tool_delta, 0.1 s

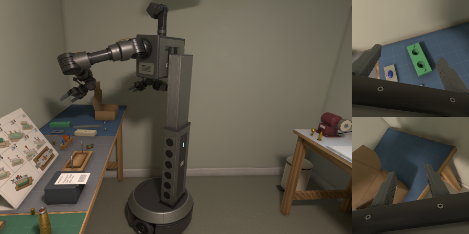R -382 399 1980, -82 51 27, 49 39 78, 50. L -729 390 1466, -81 59 2, 25 31 92, 97. Base. Camera 596, 2 31 95, 100 -6 0

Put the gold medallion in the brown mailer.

R500499500500500500500 L487489517512495494497 B500500500
